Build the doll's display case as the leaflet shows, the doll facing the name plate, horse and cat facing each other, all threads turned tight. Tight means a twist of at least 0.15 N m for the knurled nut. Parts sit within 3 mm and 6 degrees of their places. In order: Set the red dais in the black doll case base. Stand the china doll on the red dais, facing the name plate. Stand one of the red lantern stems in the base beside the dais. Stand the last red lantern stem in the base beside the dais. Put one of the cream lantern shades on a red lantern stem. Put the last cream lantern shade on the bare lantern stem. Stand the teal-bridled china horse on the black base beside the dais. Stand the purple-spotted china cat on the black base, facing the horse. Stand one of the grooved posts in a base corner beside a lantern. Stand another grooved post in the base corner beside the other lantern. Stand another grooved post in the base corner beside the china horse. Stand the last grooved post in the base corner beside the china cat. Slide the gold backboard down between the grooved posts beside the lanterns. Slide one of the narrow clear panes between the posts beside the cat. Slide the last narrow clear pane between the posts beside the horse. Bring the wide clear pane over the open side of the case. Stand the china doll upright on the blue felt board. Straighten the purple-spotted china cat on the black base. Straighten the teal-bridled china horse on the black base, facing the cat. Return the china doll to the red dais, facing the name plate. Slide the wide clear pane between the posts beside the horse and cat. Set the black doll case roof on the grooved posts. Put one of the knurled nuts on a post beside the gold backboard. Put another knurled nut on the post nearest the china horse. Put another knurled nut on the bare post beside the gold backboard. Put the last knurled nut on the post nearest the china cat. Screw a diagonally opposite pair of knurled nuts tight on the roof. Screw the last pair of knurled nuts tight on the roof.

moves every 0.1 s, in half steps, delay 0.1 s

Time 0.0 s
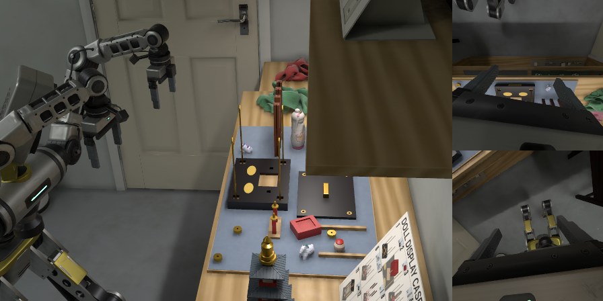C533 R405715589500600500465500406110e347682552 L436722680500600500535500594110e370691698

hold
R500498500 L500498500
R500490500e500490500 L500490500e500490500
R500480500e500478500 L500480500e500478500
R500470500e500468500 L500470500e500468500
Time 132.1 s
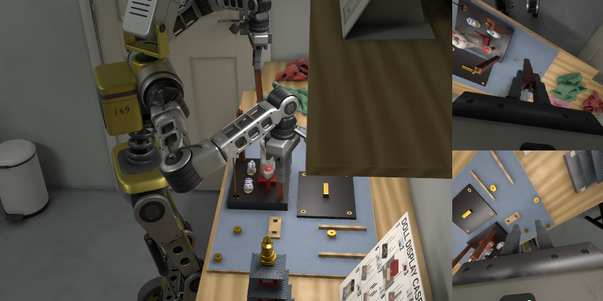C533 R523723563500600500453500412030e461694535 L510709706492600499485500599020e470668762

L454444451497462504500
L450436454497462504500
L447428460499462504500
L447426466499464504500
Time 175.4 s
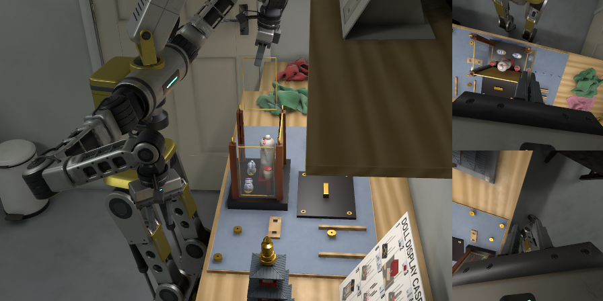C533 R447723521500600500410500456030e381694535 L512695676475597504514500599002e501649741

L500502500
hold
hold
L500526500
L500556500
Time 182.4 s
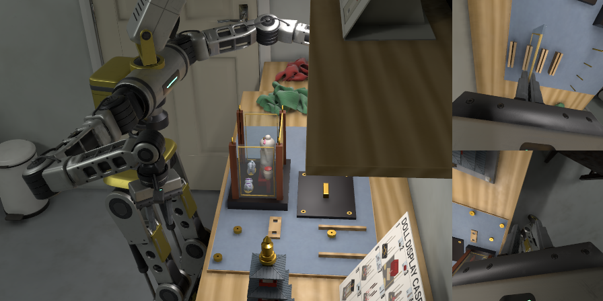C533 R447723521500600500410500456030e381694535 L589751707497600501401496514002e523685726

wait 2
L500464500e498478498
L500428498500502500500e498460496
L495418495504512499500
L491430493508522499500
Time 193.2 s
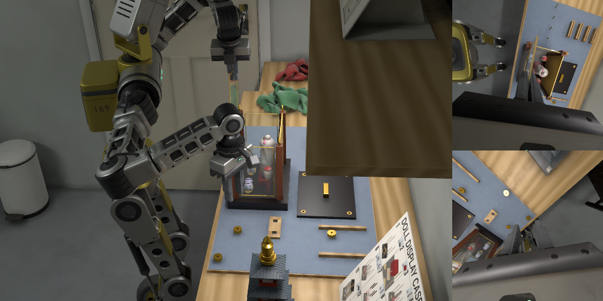C533 R490723546500600500436500423030e425694531 L493697657504597525599499487003e476645714

L499588496e521530493
L497608494e523534487
L505500493502500502500e500500498
L508482499514500500500e494490485
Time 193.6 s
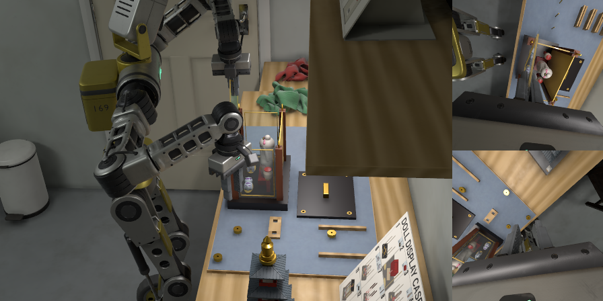C533 R490722547501600500436500423030e425694531 L493710656505599512599497488003e480650719

L503500490508500499500e497496480
hold
L498516496
hold
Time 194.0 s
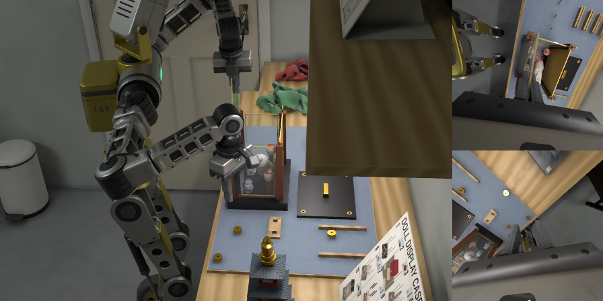C533 R490723546500600500436500423030e425694531 L494706656505599515599497489003e479648718

hold
hold
hold
hold
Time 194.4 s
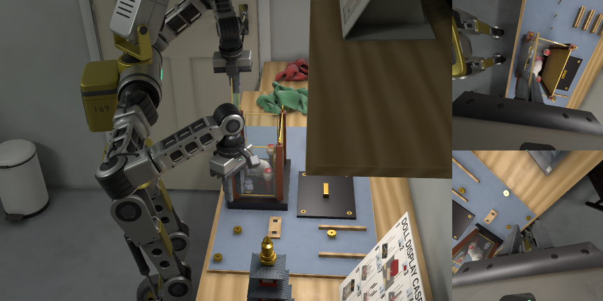C533 R491723546500600500436500423030e425694531 L494706656505599515599497489003e479648718

L499514496506502501513
hold
hold
L500514502506500501500
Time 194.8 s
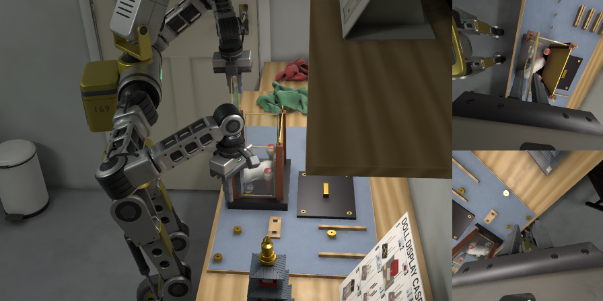C533 R490723546500600500436500423030e425694531 L494706655505599515599497488016e479648718

hold
hold
hold
L500514500508500501484
hold
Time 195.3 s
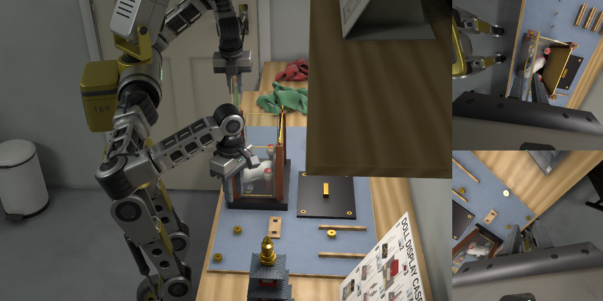C533 R490723546500600500436500423030e425694531 L494706655504599514599497488016e479649719

hold
hold
L498502500
L498482496
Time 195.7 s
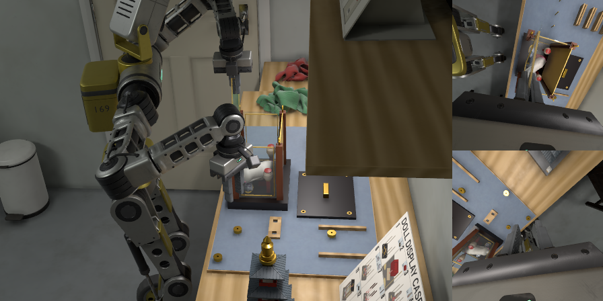C533 R491723546500600500436500423030e425694531 L494706655504599514599497488003e479649719

L499460494
L499446492
L497444492
L499446492e483478490
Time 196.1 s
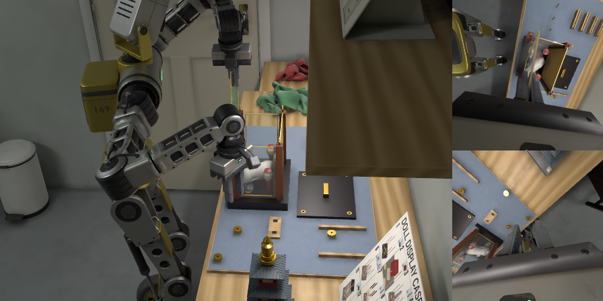C533 R491723546500600500436500423030e425694531 L494698654504598518599498488003e478646715

L499458494
R500500500 L500478498
hold
hold
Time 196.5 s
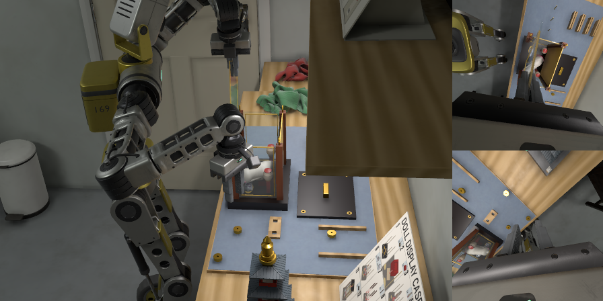C533 R491723546500600500436500423030e425694531 L494690653504598518599498488003e475643713

hold
R503500512498492500500 L502474500
R509502527498484502500 L506450503500496500500
R516502550497476504500 L516450516498488498500
R521502572495470505504 L526462529498478498500
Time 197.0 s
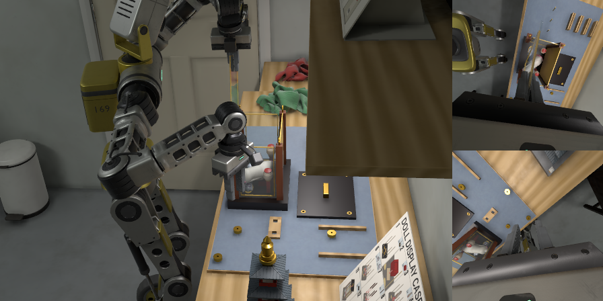C533 R492723549500600499441499419030e427693531 L494685653504598518599498489003e474642713

R523502588493468505500 L529474539500470500500
R522502594493466505504 L525484541502464500500e492492519
R520500594493466505500 L517490542502462498500e491490523
R516500595493466505504 L511494541502464498500e493494525
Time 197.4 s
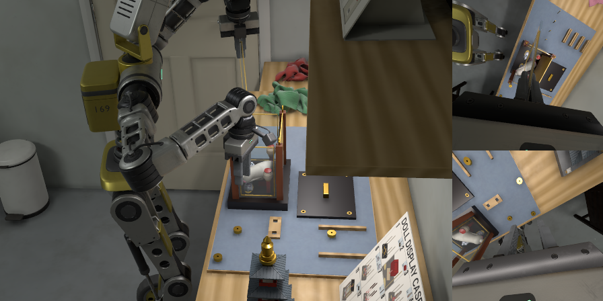C533 R497723567497600493463492408039e441689532 L500679661500598518599498511003e473640716

R512500595494466503500 L509498539502464500500e497496525
R508498594494466503503 L506500535502464500500e497498525
R504498592492466503500 L503500536502464500500e495498525
R500498593492464503504e581472552 L501502536502464500500e493498525
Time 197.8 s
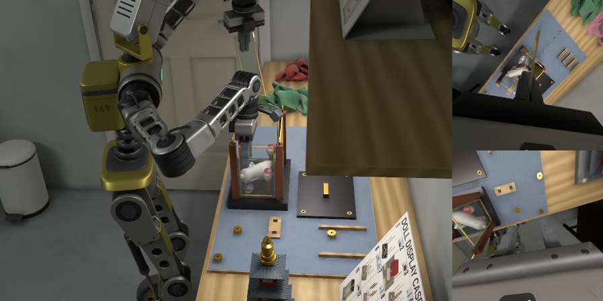C533 R500723588496599486488486402046e460684539 L502678669496598519592496538003e472639722

R498496593492464501500e574462559 L501502536502464502500e493496525
R496498593492466499504e569454566 L501504536502464502500e493498525
R493502592492466499500e562448573 L498504534502464502500e491498527
R491504590492466499504e558458579 L498504534502462500500
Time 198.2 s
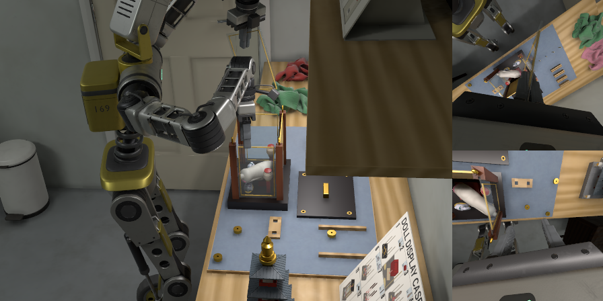C533 R499723611501598478518478404054e480673556 L502679679489598519576496565003e470639729

R491508588494466501500e555474584 L496504533502462500500
R491514588494466499500e551484588 L496506533500464502500
R491522586494466497500e546492591 L498506532500464502500
R492530580492466497500e542504590 L498506532502464502500
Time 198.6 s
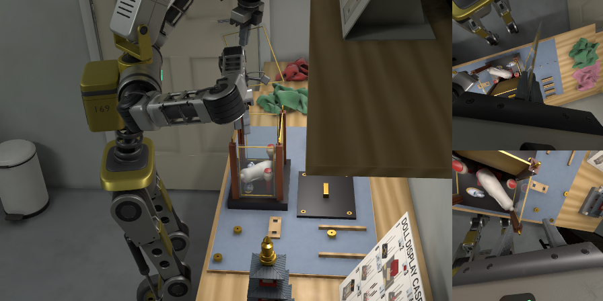C533 R497724628507596473540473412058e489669571 L502680685484597516557495582003e468638734

R493542569492466497500e535512582 L498506532502464502500
R495552557494466497503e525514569 L498506532501464504500
R499556536496470497500 L498506532501464504500
R500550518498476498500 L498506532500464502500
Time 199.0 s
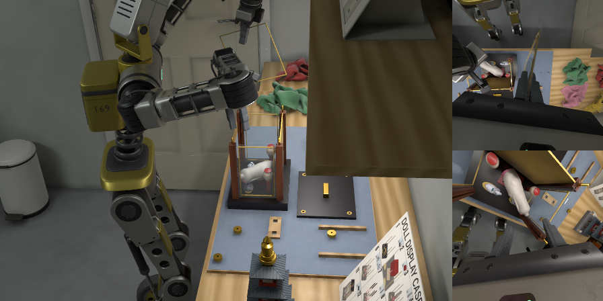C533 R496733644517594470560466428061e497670590 L501681693478597512532496595003e466639740

R499530506 L498506531500464502500
R498508502500496498500 L498506531501464504500
L500506532501464504500
L500508532501464504500e485502524
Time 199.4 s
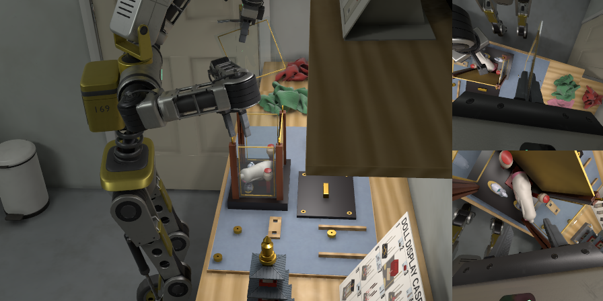C533 R496740647521593471568464436061e499674594 L501683701473596504501496600003e463641748

L502508530499464504500e485502524
L502506530499464504500e487506526
L504506532499464504500e489508526
L506508531499464504500e489508524
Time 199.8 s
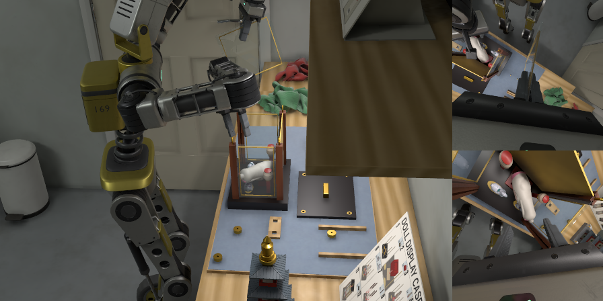C533 R496740647521593471567464435061e499674594 L501685707470595497476496597003e461641752

L508508531497464506500e489510524
L510506531497466506500e496520529
L512508531495466507500e500528532
R500502500 L514508529495464507500
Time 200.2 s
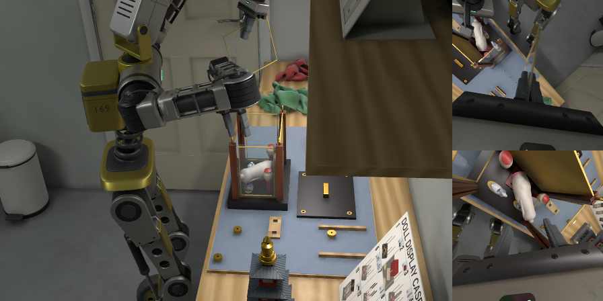C533 R496740647521593471567464435061e499674594 L503686714468594486451496587003e459644758

L515508526495464505500
L517508524495464505500e497528527
L517510520493466505500
L518510518491466505500
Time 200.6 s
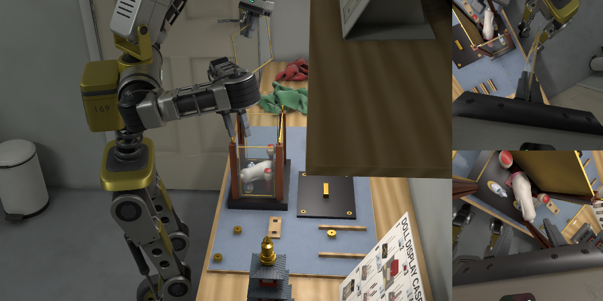C533 R495741646521593471567464435061e499674594 L506688719469591473429497570003e458650764

L518510514491464505500e493526525
L516510512492464503500e491528527
L513512510492464501500
L511512507492464501500
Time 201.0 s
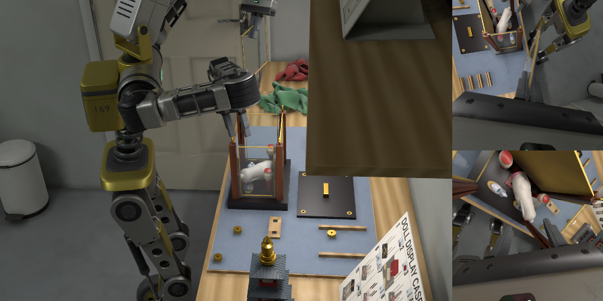C533 R496740647521593471567464435061e499674594 L510691723475588459413498548003e457656769

L508512503494466501500e483524526
L508510501494468501500
L506510501496472501500
L504506499496480501500
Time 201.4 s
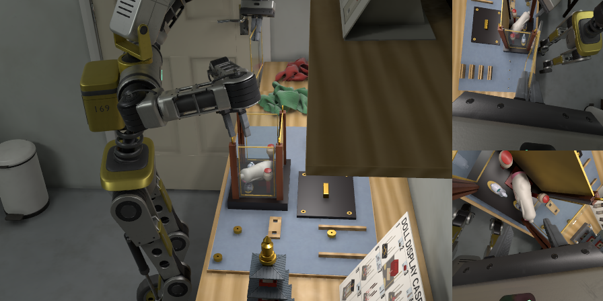C533 R496740647521593471567464435061e499674594 L512694724487585449403499524003e452660775

L502502498498490500500
hold
hold
R503520492500498498500
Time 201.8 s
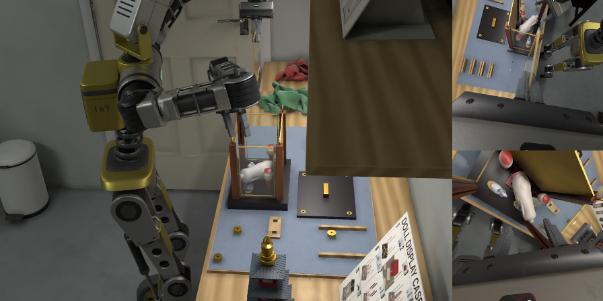C533 R496740647521593471567464435061e499674594 L513695724492584447401499514003e450661777

R506540485497494494500
R506548483497492492500
R504548483497492492497
R504548483499494494500
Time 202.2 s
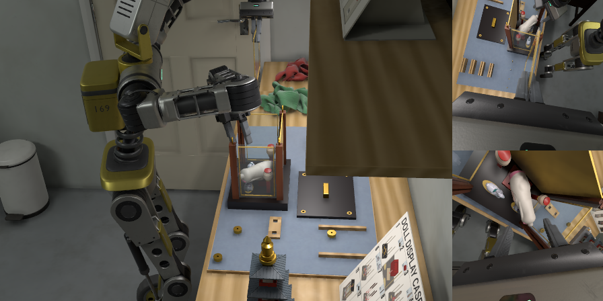C533 R497749644527592470569460439061e500678593 L513695724492584447401499514003e450661777

R506546483499494494500
R506546483497494492500
R504540485497494492500
R501524492499496496500
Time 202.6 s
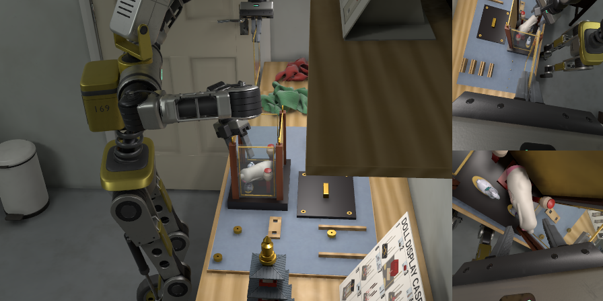C533 R498758640532590470569456442058e500682592 L513695724492584447401499514003e450661777

hold
hold
hold
R505512495
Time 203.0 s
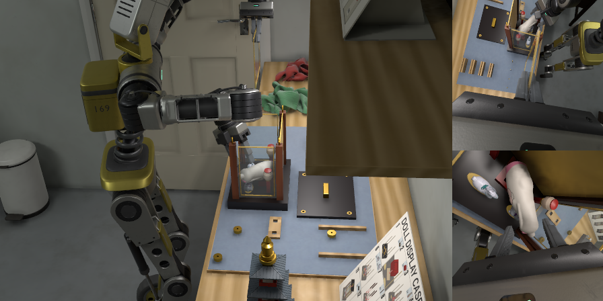C533 R498761639534589471569455444058e500684592 L513695724492584447401499514003e450661777

R511526491
R513532488
R513532490
R511532491
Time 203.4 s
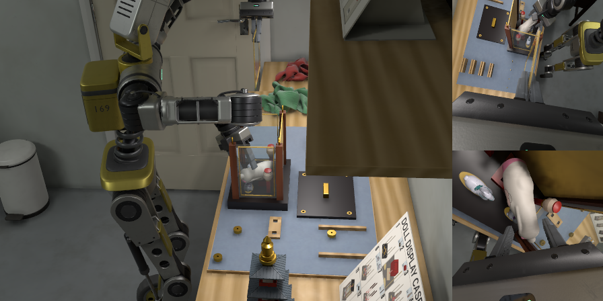C533 R500767637534589470569455444058e500686591 L513695724492584447401499514003e450661777

R511528491
R507516493
hold
hold
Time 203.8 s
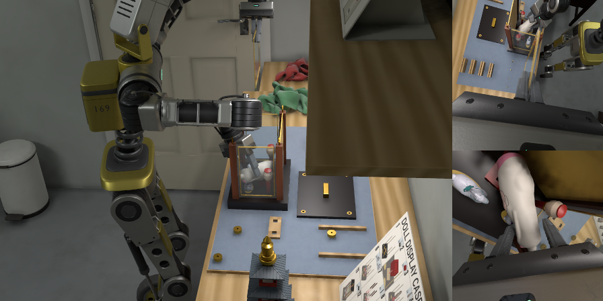C533 R502772636534589470569455444058e500689590 L513695724492584447401499514003e450661777

R498500500500500500492
hold
hold
R500500502500500500492
hold
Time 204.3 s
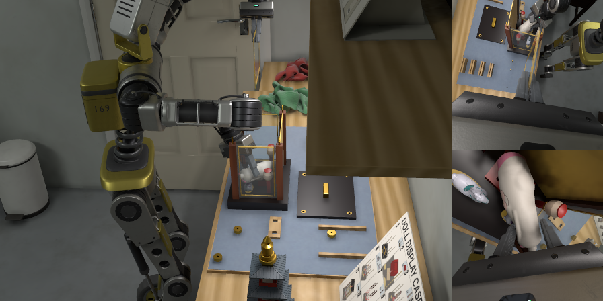C533 R502772636534589470569455444050e500689590 L513695724492584447401499514003e450661777

R500500502500500500492
hold
hold
hold
